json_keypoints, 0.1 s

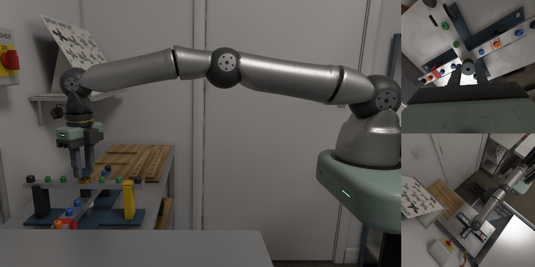R 775 12 139, 0 0 -100, -39 -92 0, 31. Base. Camera 477 710 403, -1 -97 -23, -100 0 1
{"arm": {"points": [774.8, 12.0, 259.3, 785.1, 35.5, 139.3, 765.2, -11.2, 139.2]}, "base": [0.0, 0.0, 0.000]}

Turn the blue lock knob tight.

{"arm": {"points": [773.8, 12.4, 258.3, 790.8, 27.4, 138.3, 757.5, -2.5, 138.2]}, "base": [0.1, -0.1, 0.000]}
